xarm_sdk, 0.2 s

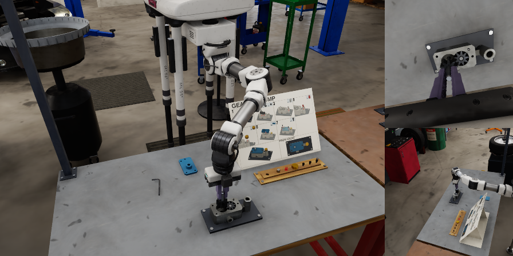R 830 -271 124, -1 0 -100, 10 99 0, 11. Base. Camera 1452 -618 872, -78 31 -55, 39 92 -3
arm.set_servo_cartesian([829.7, -271.4, 124.5, 179.8, -0.5, 174.1])
arm.set_gripper_position(87)
base.move(0.0, 0.0, 0.0)

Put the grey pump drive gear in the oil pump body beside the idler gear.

arm.set_servo_cartesian([828.9, -270.9, 123.5, 179.8, -0.5, 174.1])
arm.set_gripper_position(1)
base.move(0.0, -0.2, 0.0)
